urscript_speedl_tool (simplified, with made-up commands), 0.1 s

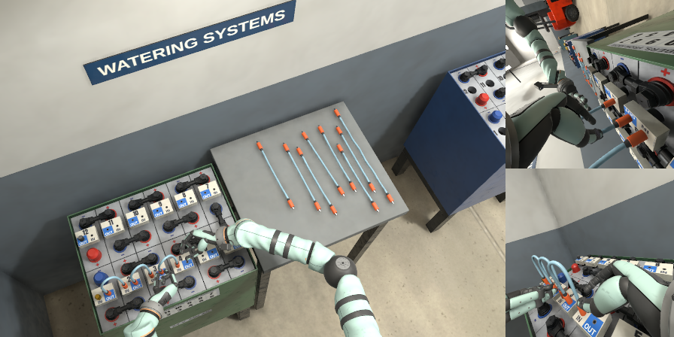R -173 1437 420, -63 46 -63, -70 1 71, 4, tips 13 27 104, 13 51 105, 6 37 61. L -237 1435 359, -35 43 83, -91 5 -41, 4, tips 13 -27 105, 13 -51 105, 5 -37 61. Base. Camera 2394, 2 90 44, 100 -2 0

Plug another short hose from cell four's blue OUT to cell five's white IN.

right: speedl(in_tool([0.057, -0.067, -0.217, 0.15, -0.39, -0.43]), a=5)
right: rq_move(237)
right: set_thumb([0.000, 0.000, 0.000])
right: set_index([0.002, -0.003, 0.009])
right: set_middle([0.000, 0.000, 0.000])
left: speedl(in_tool([-0.137, -0.059, -0.087, -0.01, 0.37, -0.01]), a=5)
left: rq_move(237)
left: set_thumb([0.000, 0.000, 0.000])
left: set_index([0.000, 0.000, 0.000])
left: set_middle([0.000, 0.000, 0.000])
set_base([0.000, 0.000, 0.00])
